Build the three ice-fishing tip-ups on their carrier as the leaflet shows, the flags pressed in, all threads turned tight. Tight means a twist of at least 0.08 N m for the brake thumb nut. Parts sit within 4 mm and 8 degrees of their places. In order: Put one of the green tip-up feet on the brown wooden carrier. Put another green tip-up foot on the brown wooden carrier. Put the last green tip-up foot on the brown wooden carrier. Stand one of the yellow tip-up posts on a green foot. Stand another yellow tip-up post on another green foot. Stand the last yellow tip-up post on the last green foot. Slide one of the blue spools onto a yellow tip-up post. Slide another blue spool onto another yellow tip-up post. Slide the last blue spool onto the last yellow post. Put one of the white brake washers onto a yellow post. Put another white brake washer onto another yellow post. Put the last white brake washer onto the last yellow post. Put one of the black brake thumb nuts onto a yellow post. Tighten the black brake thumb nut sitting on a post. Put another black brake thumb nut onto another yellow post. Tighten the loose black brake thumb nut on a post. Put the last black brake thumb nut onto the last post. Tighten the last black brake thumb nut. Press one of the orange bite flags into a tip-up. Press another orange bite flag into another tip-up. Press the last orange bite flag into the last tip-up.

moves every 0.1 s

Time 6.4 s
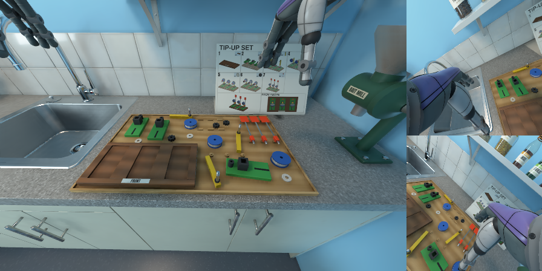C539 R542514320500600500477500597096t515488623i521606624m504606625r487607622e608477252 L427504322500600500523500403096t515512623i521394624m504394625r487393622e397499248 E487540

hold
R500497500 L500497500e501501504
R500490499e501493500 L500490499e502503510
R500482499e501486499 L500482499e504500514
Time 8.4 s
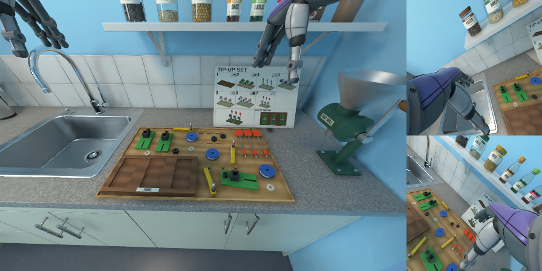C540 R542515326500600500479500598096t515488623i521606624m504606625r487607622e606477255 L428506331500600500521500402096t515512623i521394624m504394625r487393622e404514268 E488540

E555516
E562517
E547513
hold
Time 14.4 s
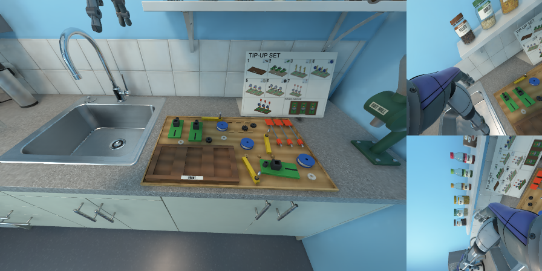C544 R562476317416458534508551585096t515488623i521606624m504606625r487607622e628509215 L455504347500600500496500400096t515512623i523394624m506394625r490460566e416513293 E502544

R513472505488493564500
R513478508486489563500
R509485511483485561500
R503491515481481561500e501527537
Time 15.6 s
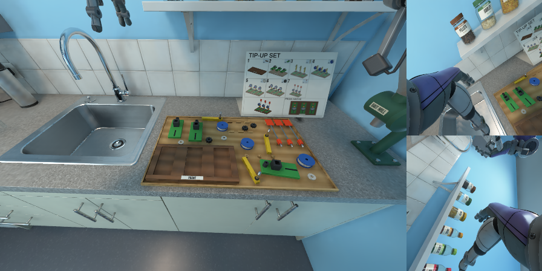C544 R563487344542494591412471538096t515488623i521606624m504606625r487607622e624525256 L455504347500600500496500400096t515512623i523394624m506394625r490460566e417513293 E502544

R497537506470502514500e495489510
R494539500470502512500e494490510
R494541495469501511500e496489506
R500549491468503515500e500489498
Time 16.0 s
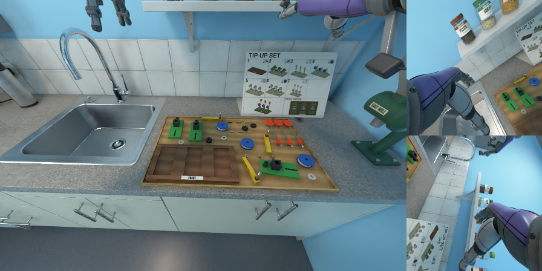C544 R561507343541542581419476553096t515488623i521606624m504606625r487607622e622520259 L455504347500600500496500400096t515512623i523394624m506394625r490460566e417513293 E502544

R509558489467508521500e505492490
R516556487469512523500e507494484 Le498499499
R517551484472514523500e507497482
R515545482474516523500e507499483
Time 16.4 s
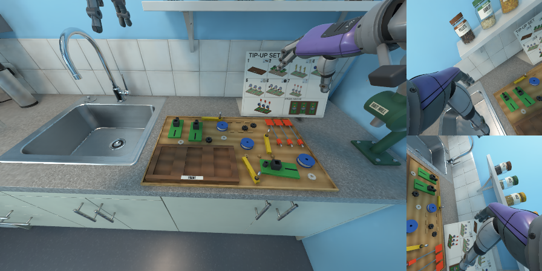C544 R566529337533579551435479574096t515488623i521606624m504606625r487607622e624517253 L455504347500600500496500400096t515512623i523394624m506394625r490460566e416513293 E502544

R512538481477516521500e505498485
R510533482480514519500e504499486
R508527484483513517500e504502488
R507521485485512514500e503503491
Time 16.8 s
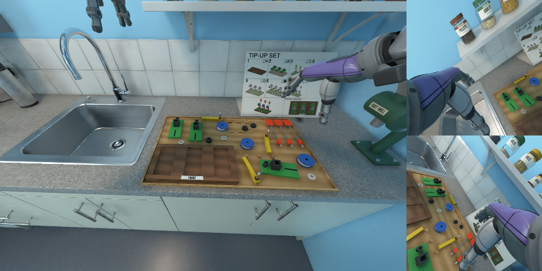C544 R570546327512598516461490591096t515488623i521606624m504606625r487607622e626518247 L455504347500600500496500400096t515512623i523394624m506394625r490460566e416513293 E502544

R505517487487511511500e503502492
R503514490490509509500e502500493
R502509493493506507500
R501505495496503504500
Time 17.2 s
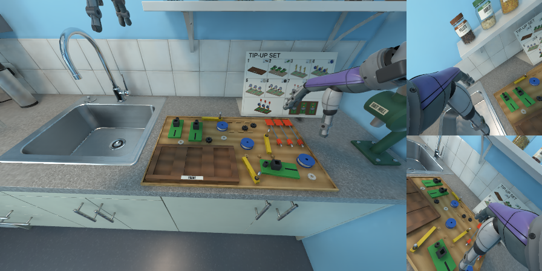C544 R571551322500600501472499596096t515488623i521606624m504606625r487607622e627518244 L455504347500600500496500400096t515512623i523394624m506394625r490460566e416513293 E502544

R501503497498502502500
R500501500
hold
hold
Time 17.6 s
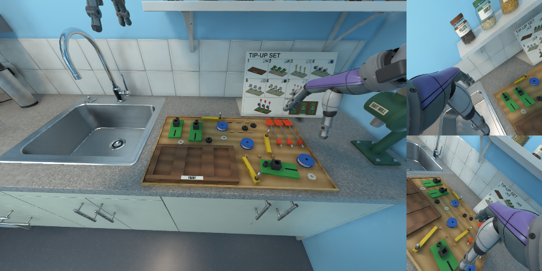C544 R571551322500600500474500596096t515488623i521606624m504606625r487607622e627518244 L455504347500600500496500400096t515512623i523394624m506394625r490460566e416512293 E502544

L500502501500501500500i500502501
L503510504501505501500t500494501i500509501m500506500e495505498
L506520508502511502500t500489501i500514501m500512500e488509494
R500500500 L509533513504518504500t500488501i501512500m500512500e484512492
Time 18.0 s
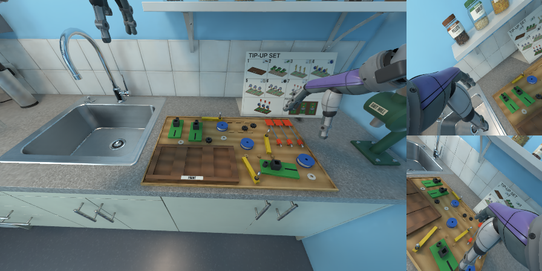C544 R571552322500600500474500596096t515488623i521606624m504606625r487607622e627518244 L457510350498600502485502401084t515504624i523407626m506403625r490460566e414514292 E502544

L511543517505524505500t500487500i501510500m500512500e484523493
L512547518505526504500t500488500i500511500m500512500e489529496
L513548518505526504500t500487500i500511500m500512500e496535500
L513548517506527505500t500488500i500511500m500512500
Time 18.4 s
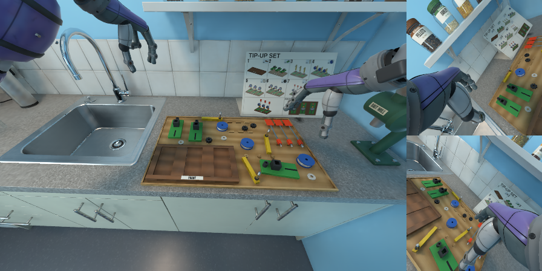C544 R571551322500600501474499596096t515488623i521606624m504606625r487607622e628518244 L461527357494599511453507412058t515490624i524419626m506416625r490460566e410526290 E502544

L513551517505527505500t500489500i500505500m500512500
L512548516505526505500t500492500i500506500m500505500
L513549516506526505500t500498500m500504500
L512549515506526505500t500501500i500501500m500501500
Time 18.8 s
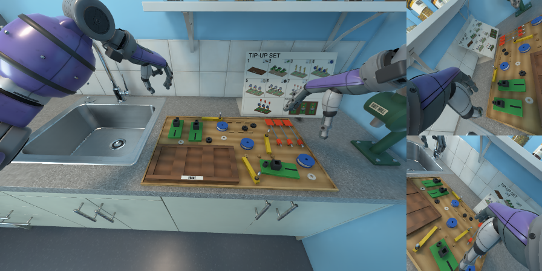C544 R571551322500600500474499596096t515488623i521606624m504606625r487607622e628518244 L467549364492597521422507438038t515480624i524427626m506426625r490460566e411538290 E502544

L512548514505526505500t500492499i499505499m500506499r500500499
L511548513505526505500t500498500i500501500m500501500r500500501
L510549512506526505500t500494499i500503499m500503499r500500499
L509550510506526505500t500503500i500498500m500498500r500500501
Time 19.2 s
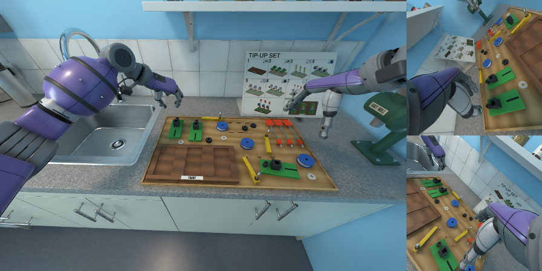C544 R571551322500600500474499596096t515488623i521606624m504606625r487607622e627518244 L472573371496595532403504477030t515475624i524430625m506430625r490460566e416548291 E502544

L507546507505524504500
L504535504504518503500
L501523502503512503500
L500511501502506502500
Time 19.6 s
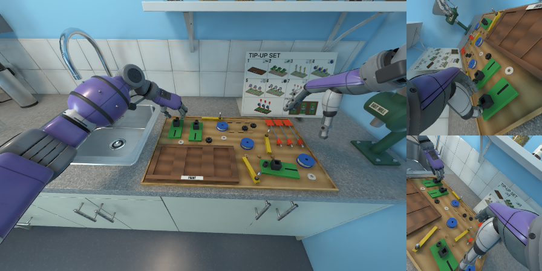C544 R571551322500600500474500596096t515488623i521606624m504606625r487607622e627518244 L474586373500593537400500501036t515479624i523428625m506428625r490460566e421553293 E502544

L500504500
L500500500
hold
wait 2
L500509500
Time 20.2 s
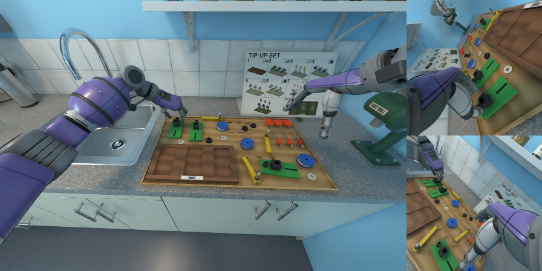C544 R571551322500600500474500596096t515488623i521606624m504606625r487607622e627518244 L474586373501593538400500502036t515479624i523428625m506428625r490460566e421554293 E502544

L500518500t500498500i500502500m500502500e500504499
L500520500499500500500t500495500i500504500m500504500
L500514500
L501508500t500496500i500504500m500504500
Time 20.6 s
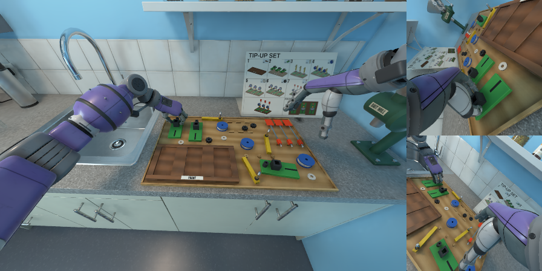C544 R571552322500600500474500596096t515488623i521606624m504606625r487607622e628518244 L474593373501593537400500501028t515475624i523431625m506431625r490460567e422556292 E502544

L500502500t500497500i500504500m500504500
Lt500497500i500504500m500504500
Lt500500501i500504500m500504500
Lt500498500i500501500m500501500r500500499
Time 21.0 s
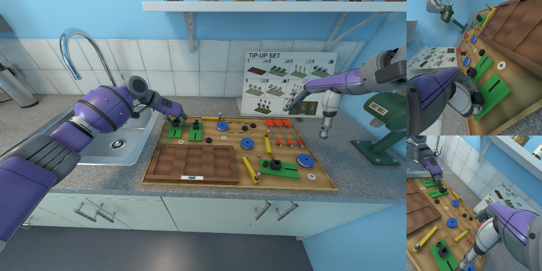C544 R571552322500600500474500596096t515488623i521606624m504606625r487607622e627518244 L474594373501593537400500501024t515473624i523434625m506434625r490460567e422556292 E502544

Lt501489497i500503499m500503498r500500497
Lt502482495i499506498m500506497
Lt501482495i499508498m500507497r500500497
L500499500t501483495i499509497m500509497r500500497
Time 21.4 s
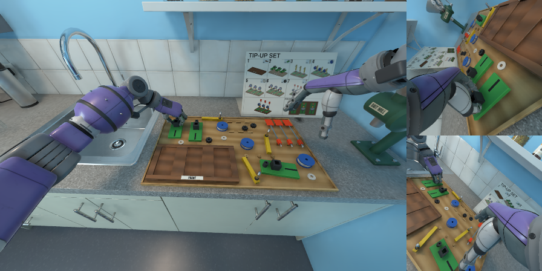C544 R571551322500600500474500596096t515488623i521606624m504606625r487607622e628518244 L474594373500593537400500501021t515471624i523435625m506435625r490460563e422556292 E502544

L500495500t501483495i499510497r500500497
L500490499r500500497
L500483495i499509498r500499497
L500479489
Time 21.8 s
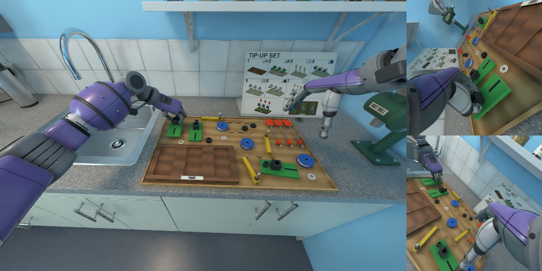C544 R571551322500600500474500596096t515488623i521606624m504606625r487607622e627518244 L474589371500593537400500501021t515471624i524435625m507435625r490459559e420555292 E502544

L499480480500501500500r500499497
L498484470
L497489459
L498492451r500499499
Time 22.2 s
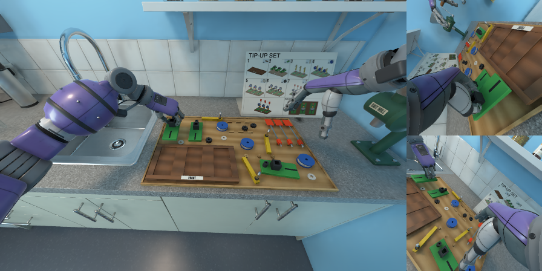C544 R571552322500600500473500596096t515488623i521606624m504606625r487607622e628518244 L473583357500593538400500502021t515471624i524435625m507435625r490458556e411555285 E502544

L498495449e468499472
L498495448e469495471
L498497452499501499500
L498500457
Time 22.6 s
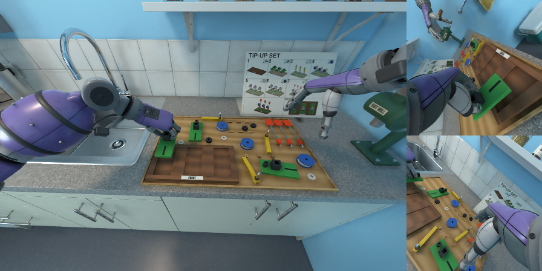C544 R571551322500600500473499596096t515488623i521606624m504606625r487607622e628518244 L472581336501593538400500503021t515471624i524435625m507435625r490457556e398553273 E502544

L498507468
L499512479
L500514489
L500512495500501500500
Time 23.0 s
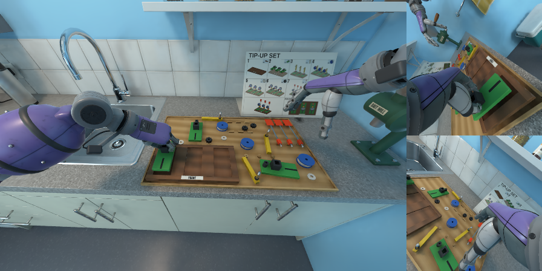C544 R571551322500600500474500596096t515488623i521606624m504606625r487607622e628518244 L472586328501593537400500503021t515471624i524435625m507435625r490457556e393553266 E502544

L500508497
hold
hold
hold
L499500501498499500500
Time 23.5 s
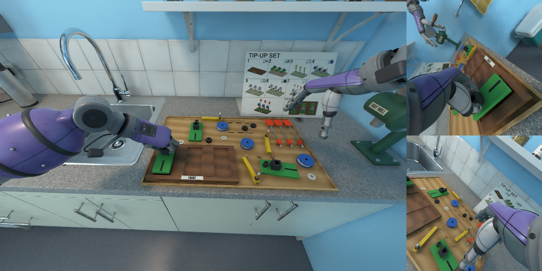C544 R571551322500600500474500596096t515488623i521606624m504606625r487607622e627518244 L472587327502593537400500504021t515471624i524435625m507435625r490457556e393554265 E502544

L499501502
L499502501498499499500
L500503500t502482494r500499500
L500504500499500500500
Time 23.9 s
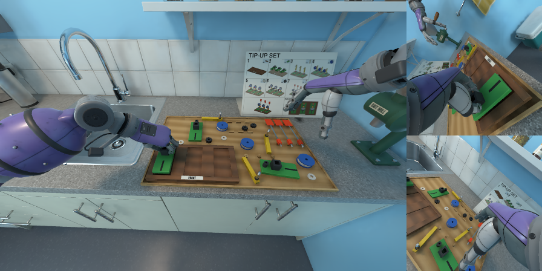C544 R571551322500600500474500596096t515488623i521606624m504606625r487607622e627518244 L472588327502594535400501502021t515471624i524435625m507435625r490457556e393554265 E502544

L500506500
L500506500
L500506500
L500504500
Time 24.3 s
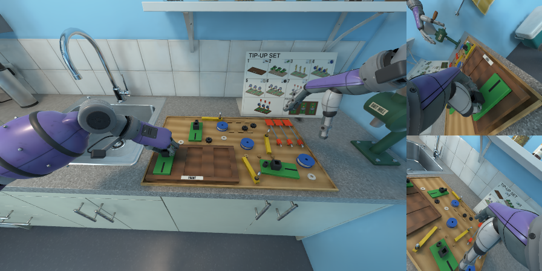C544 R571551322500600500474500596096t515488623i521606624m504606625r487607622e627518244 L472590327502594534400501502021t516471624i524435626m507435625r490457556e393555265 E502544

hold
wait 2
Ri501500500r500492501
Ri502500500m501500500r500462496
Ri502500500m502500500r502438471
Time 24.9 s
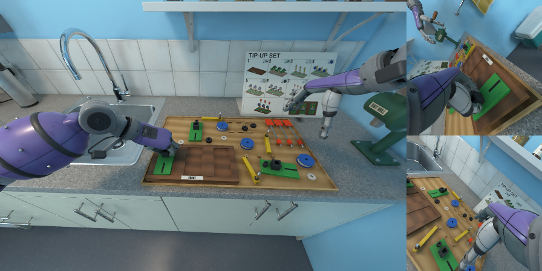C544 R571551322500600500474500596096t515488623i522605624m504606625r487591623e627518244 L472591327502594534400501502021t516471624i524435626m507435625r490457556e393555265 E502544

Rm502500500r502448450
Rr503475455
Rr501496475
hold
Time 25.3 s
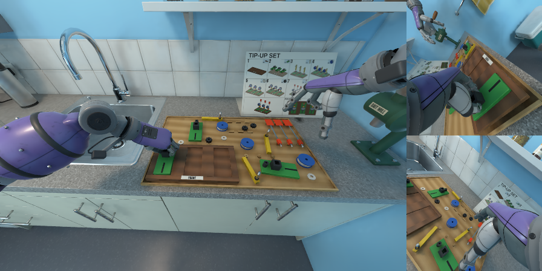C544 R571551322500600500474500596096t515488623i523606624m506606625r490540570e627518244 L472591327502594534400501502021t516471624i524435626m507435625r490457556e393555265 E502544

Rr500501496
Rt500505501i500491501m500494500 Lt501491498i499505499m499504499
Rt500511501i500486501m500489500 Lt500499500i500501500m500501500
Rt500511501i501487500m500488500 Lt500501500i500499500m500499500
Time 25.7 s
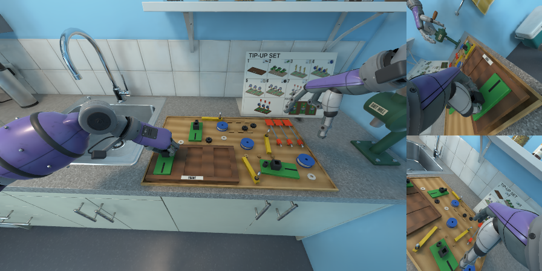C544 R571551322500600500474500596090t515493624i523596626m506600625r490541567e627518244 L472591327502594534400501502022t515472624i524435626m506435625r490457556e393555265 E502544

Rt500513500i501489500m500488500 Lt500501500i500498500m500498500
Rt500512500i500488500m500488500 Lt500502500i500498500m500498500
Rt500512500i500487500m500488500 Lt500502500i500497500m500497500
Rt500512500i500488500m500488500 Lt500503500i500496500m500497500
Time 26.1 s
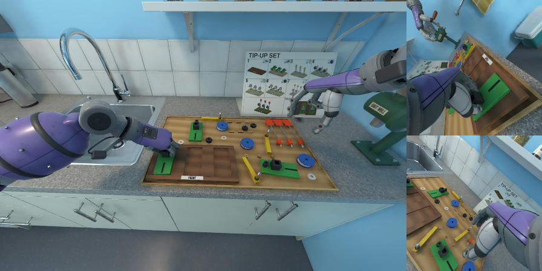C544 R571551322500600500474500596059t515509624i524580625m506584625r490541566e628518244 L472591327502594534400501502027t515474624i524432626m507432625r490457556e393555265 E502544

Rt500511500i500495500m500488500
R500501500500497500500t500509500i500496500m500495500 L500497500
R499504499500491500500t500502500m500496500 L500491500
R499507498500484500500t500502500 L498483500r500501503
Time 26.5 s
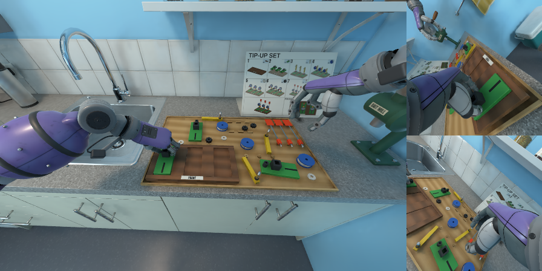C544 R571552322500600500468500595039t515520624i524573625m506575625r490541566e628519244 L472589327502594534400501502032t515476624i524429626m506430625r490457556e393555265 E502544

R499510498500477500500t500508499i499495500m500494499r500500499 L495476500r500501505
R498512498500474500500t500501500i500499500m500499500 L487476500t500501500r500501505
R498512498500472500500t500499500i500501500 L477479501m500499500r500501505
R498512498500472500500t500497500 L465486501r500501504
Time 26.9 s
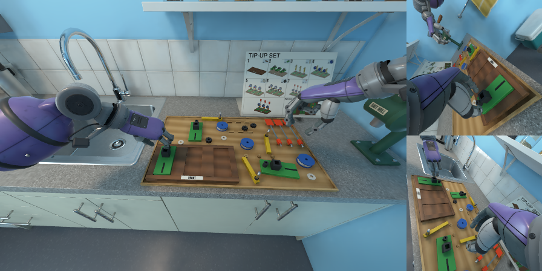C544 R570557321500600500436500577034t515522624i524571625m506572625r490541566e628521243 L466580327502594534400501503032t515477624i524429626m507430625r490458562e391550264 E502544

R498512497500472500500t500499500 L454490501r500502504
R498513497500472500500 L447493501
R498512498500472500500e497499513 L446494501
R498512498500471500500e495498515 L446495501
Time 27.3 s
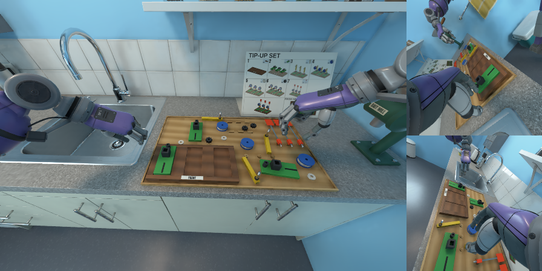C544 R569561320499600500413500550036t515521624i524572625m506572625r490541566e627522248 L448576328502594535400501503033t515477624i524429626m507429625r490460566e384543253 E502544

R499512498501472499500e494500516 L448496501
R499513498500472499500e493501518 L457496501
R498512498500473500500 L471497500
R498513498500473500500 L484499501
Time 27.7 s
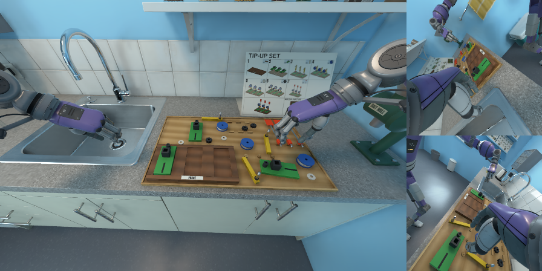C544 R568567319500600500400500505036t515521624i524572625m506572625r490541566e624523255 L427574328502594535400501503033t515477624i524429626m507429625r490460566e381537246 E502544

R499513497500472500500 L493500500
R498512498500472500500
R498512498500472499500
R498512498500473499500e487499521
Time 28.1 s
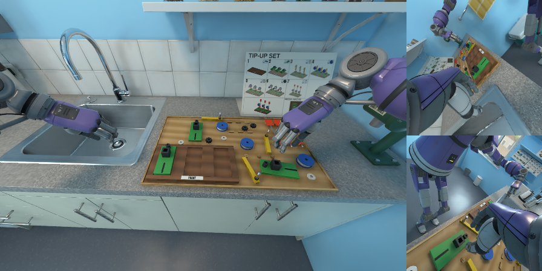C544 R568572318499600500405499469036t515521624i524573625m506572625r490541566e619525264 L425574328502594534400501503033t515477624i524429626m507429625r490460566e381537246 E502544

R498512498500473500500
R499512498500472500500
R499513498500472500500
R499513499500472499500
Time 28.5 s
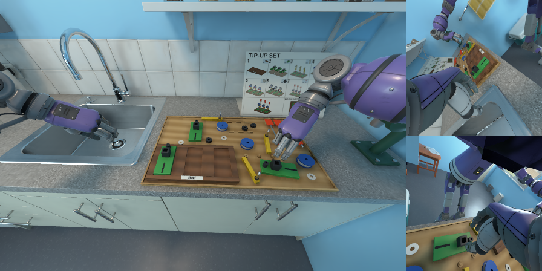C544 R567578317499600500429499429036t515521624i524573625m506572625r490541566e614526273 L425574328502594534400501502033t515477624i524429626m507429625r490460566e381537246 E502544

R499513499500473499500e486501516
R499512500501473500500
R500512500501472500500
R500511500500476500500
